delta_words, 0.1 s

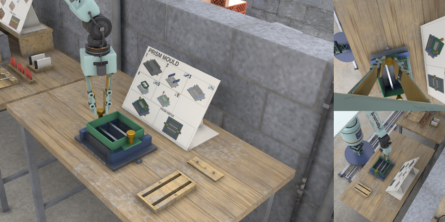R -222 790 1300, 0 100 0, 93 0 36, 30. Base. Camera 912, 3 52 85, 100 -5 0

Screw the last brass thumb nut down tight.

R right 0 cw 21 close 30 B500500500
